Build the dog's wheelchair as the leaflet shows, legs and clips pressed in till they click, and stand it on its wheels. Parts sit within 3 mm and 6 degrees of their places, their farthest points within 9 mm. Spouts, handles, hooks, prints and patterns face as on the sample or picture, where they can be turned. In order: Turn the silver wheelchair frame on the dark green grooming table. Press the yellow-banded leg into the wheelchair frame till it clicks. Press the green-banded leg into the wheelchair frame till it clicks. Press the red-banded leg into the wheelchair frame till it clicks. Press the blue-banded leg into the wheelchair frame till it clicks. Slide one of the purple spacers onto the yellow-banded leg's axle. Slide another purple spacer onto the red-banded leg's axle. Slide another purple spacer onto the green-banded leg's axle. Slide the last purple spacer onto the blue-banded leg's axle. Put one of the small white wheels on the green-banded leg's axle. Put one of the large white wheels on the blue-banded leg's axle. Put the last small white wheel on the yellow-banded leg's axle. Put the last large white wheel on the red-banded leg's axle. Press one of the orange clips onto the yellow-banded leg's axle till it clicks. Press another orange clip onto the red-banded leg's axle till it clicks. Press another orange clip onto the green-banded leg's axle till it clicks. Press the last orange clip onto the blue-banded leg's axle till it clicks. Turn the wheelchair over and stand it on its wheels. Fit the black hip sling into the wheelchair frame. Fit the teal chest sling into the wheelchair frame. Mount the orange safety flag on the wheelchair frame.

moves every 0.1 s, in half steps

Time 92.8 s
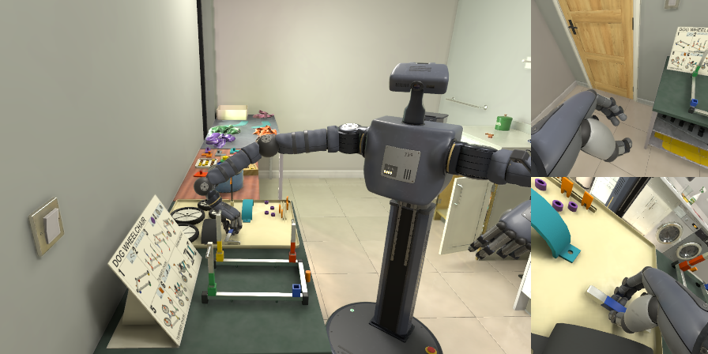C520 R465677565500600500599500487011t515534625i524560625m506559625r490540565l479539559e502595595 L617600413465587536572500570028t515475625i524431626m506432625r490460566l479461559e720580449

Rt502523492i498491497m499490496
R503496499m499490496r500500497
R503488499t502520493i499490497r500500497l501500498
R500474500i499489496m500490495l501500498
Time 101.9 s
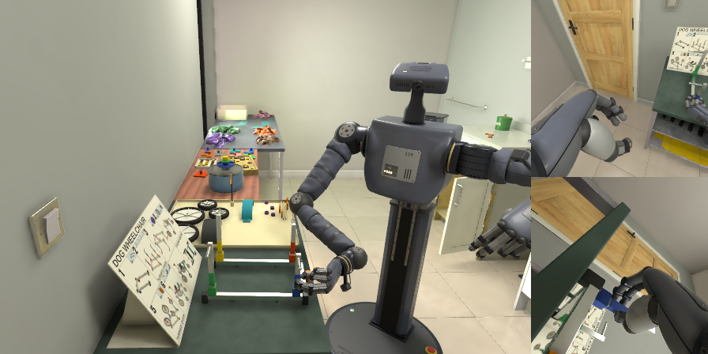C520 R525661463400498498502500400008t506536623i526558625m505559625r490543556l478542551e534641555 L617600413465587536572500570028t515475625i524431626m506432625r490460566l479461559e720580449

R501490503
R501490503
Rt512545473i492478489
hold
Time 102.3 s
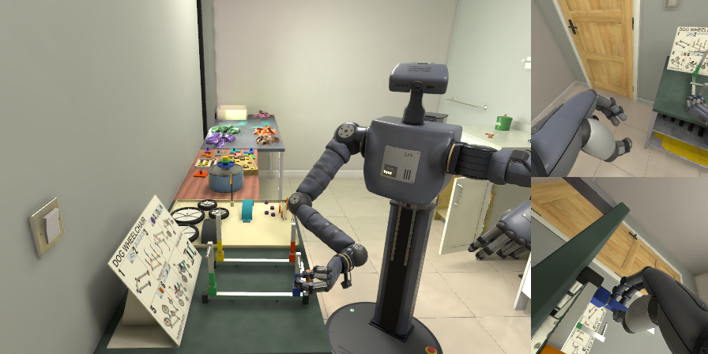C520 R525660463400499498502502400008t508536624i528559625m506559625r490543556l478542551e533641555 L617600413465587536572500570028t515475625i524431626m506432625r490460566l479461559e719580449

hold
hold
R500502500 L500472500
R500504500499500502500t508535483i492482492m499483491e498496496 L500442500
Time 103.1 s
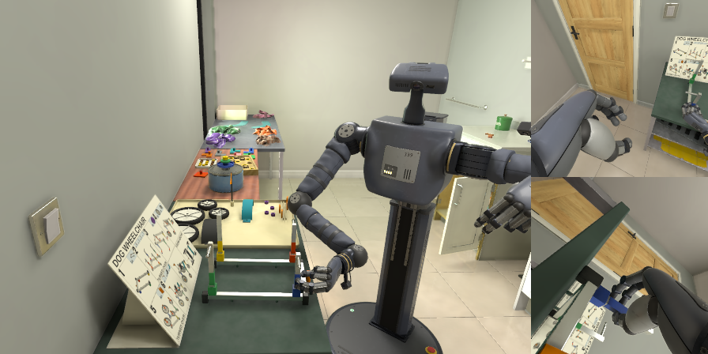C520 R525660463400499498502501400013t509533624i530561625m506561625r490543556l478542551e533641554 L617585413465587536572500570028t515475625i524431626m506432625r490460566l479461559e716577446

Rt500497500i500503500m500503500
R502500501t503491500i498509500m500510500r500499502l500498503
R512502501t505493500i498507500m500507500r500498507l500499503
R523502501t505495500i497503500m500503500r500498506l500499504
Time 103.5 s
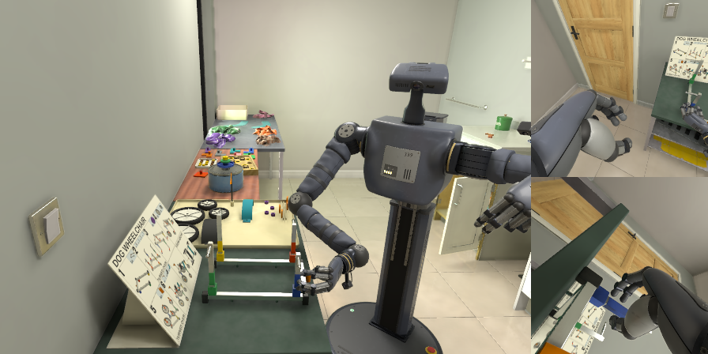C520 R527661463400499498502502400029t512526624i528569625m506569625r490541561l478541554e533641554 L617585413465587536572500570028t515475625i524431626m506432625r490460566l479461559e716577446

R536498500i496500500r500499503
R542490499t502500500r500500502l501498504
R529460500r500500502
R512428501l501499503
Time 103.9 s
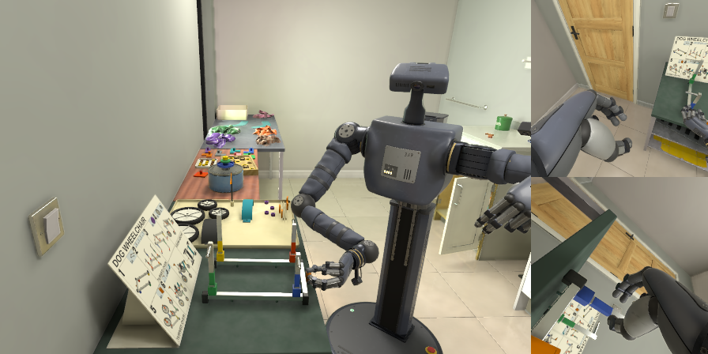C520 R534654463400499498502502400028t515525624i524569625m506568625r490540564l479539558e536642552 L617585413465587536572500570028t515475625i524431626m506432625r490460566l479461559e716577446

R502410501r500500502e477472487
R499406502e477468484
R500406500e481468482
R500406500e485470480
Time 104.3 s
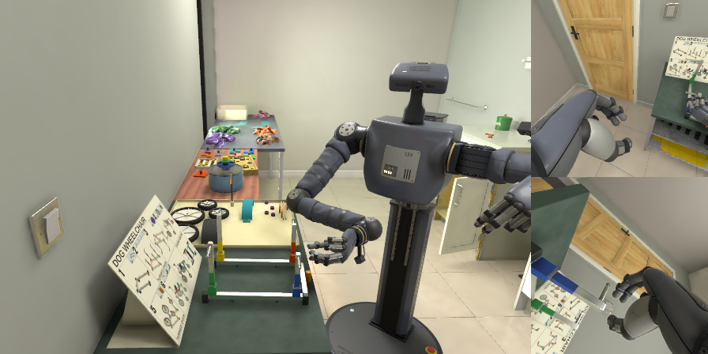C520 R534633464400499498502502400028t515525624i524569625m506568625r490540566l479539559e531635549 L617585413465587536572500570028t515475625i524431626m506432625r490460566l479461559e716577446

R500406500e486468478
R500406500e488466475
R500406500e489464473
R500408500e492462473
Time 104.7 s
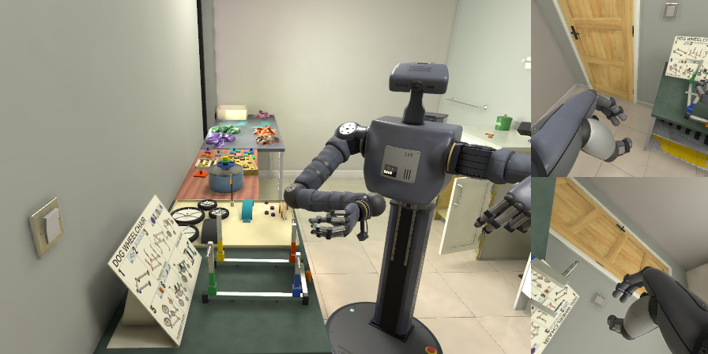C520 R534612464400499498502502400028t515525624i524569625m506568625r490540566l479539559e528628544 L617585413465587536572500570028t515475625i524431626m506432625r490460566l479461559e716577446

R500416500
R500432500
R500462500
R500488500
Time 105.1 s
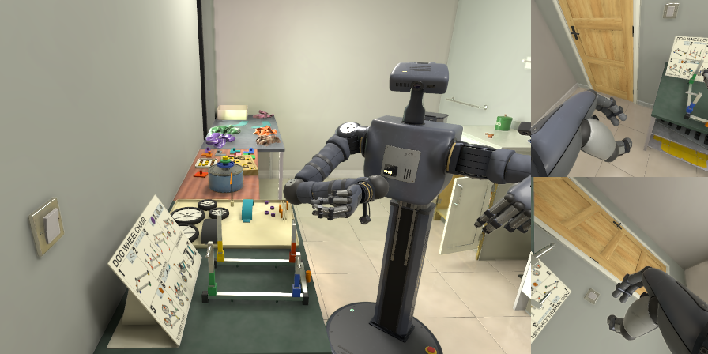C520 R534601463400499498502502400028t515525624i524569625m506568625r490540566l479539559e527622540 L617585413465587536572500570028t515475625i524431626m506432625r490460566l479461559e716577446

hold
hold
B501500496
B506500486
B512500471
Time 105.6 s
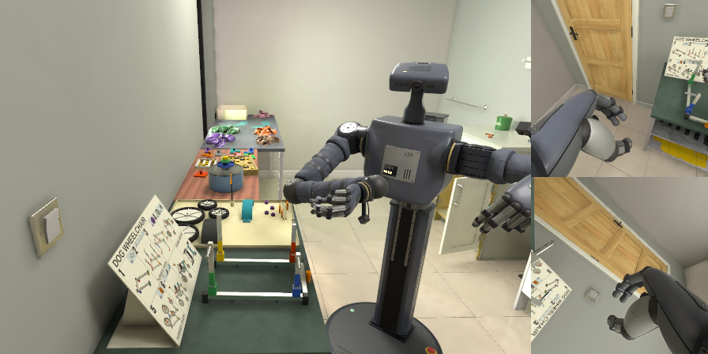C520 R532600465400498500500502400028t515525624i524569625m506568625r490540566l479539559e526622541 L614585413466587536573500569028t515475625i524431626m506432625r490460566l479461559e713577444

R493504500 L491502499 B517499457
L488502499 B522499446
R493502503 B525499439
B527498434
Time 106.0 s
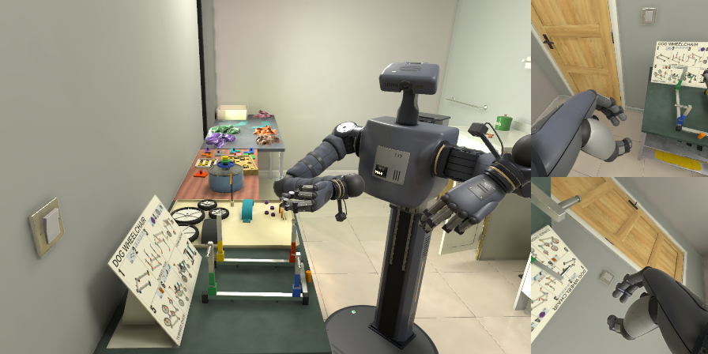C520 R510601477401499516484502401028t515525624i524569625m506568625r490540566l479539559e517622553 L583585412472587542583500556028t515475625i524431626m506432625r490460566l479461559e686577427

B528498431
R498500503 B528498433
L497500501 B526499438
B523499445
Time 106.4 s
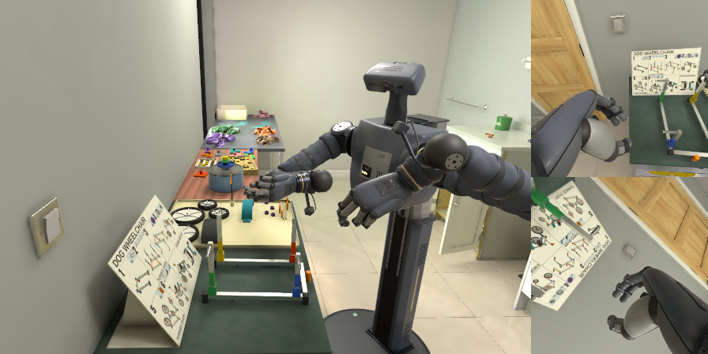C520 R486601497407499536464502407028t515525624i524569625m506568625r490540566l479539559e509622570 L543585418482587546593500537028t515475625i524431626m506432625r490460566l479461559e647577411

R504498501 B518499454
L506498502 B513499466
R506496499 B507500481
L507498500 B502500491
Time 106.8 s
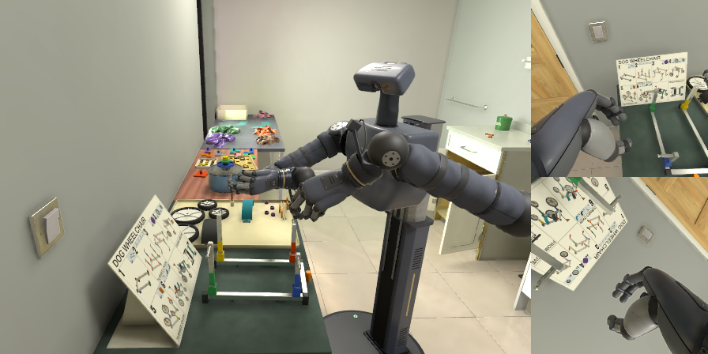C520 R475601509411499546454502411028t515525624i524569625m506568625r490540566l479539559e506622579 L523585424487587548596499527028t515475625i524431626m506432625r490460566l479461559e627577406

R505498496 L509498497 B499500487
B499500474
R499500504 L497500505 B500500459
B500500447
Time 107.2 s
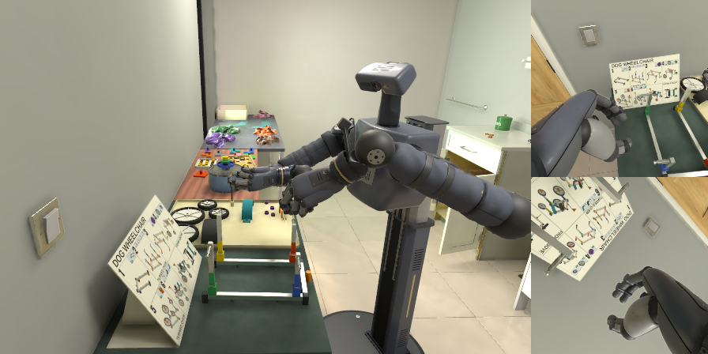C520 R474600518415498552448502415028t515525624i524569625m506568625r490540566l479539559e509622586 L517585431490587549598500521028t515475625i524431626m506432625r490460566l479461559e617577406

R494502505 L492500504 B500500438
L499498502 B500500432
B500500430
B500500430
